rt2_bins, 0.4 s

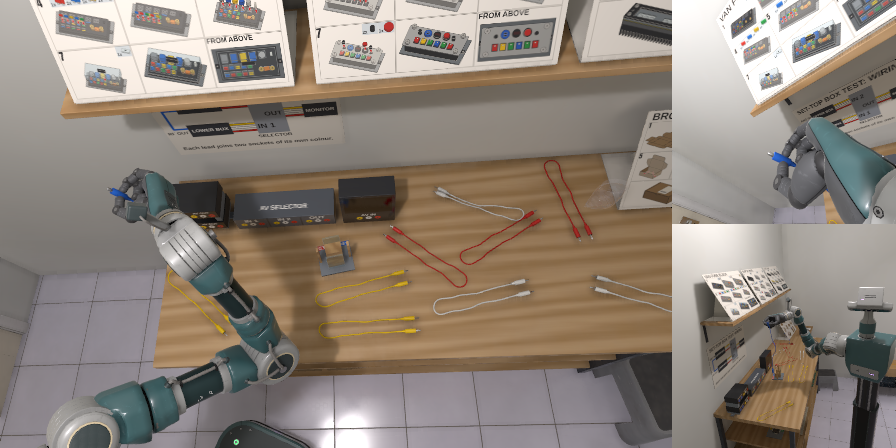R 188 -542 585, 93 21 -29, 22 -98 -3, 1, tips 17 34 106, 19 56 108, 6 45 62, -10 43 55, -22 42 51. Base. Camera -389 -350 1276, 24 -35 -91, -92 -37 -10

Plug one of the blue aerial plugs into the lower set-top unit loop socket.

0 89 117 62 131 147 106 254 128 128 127 128 128 128 128 128 128 128 128 128 128 128 128 128 128 128
